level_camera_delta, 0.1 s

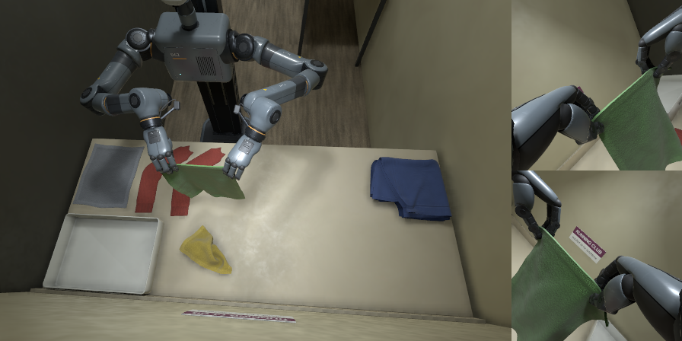R -300 794 351, 11 93 -36, 24 -38 -89, 0, tips 17 40 123, 24 58 124, 6 57 125, -13 52 121. L -108 794 331, -31 91 -25, 40 37 84, 0, tips 18 -42 122, 24 -57 123, 6 -51 125, -13 -49 121. Base. Camera 1196, -3 92 39, 100 4 0

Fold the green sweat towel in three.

R500500500500500500499t500502499i500498499m500500500r500500500 L500500500t504470483i499518492m500512493r500499500 B500500500
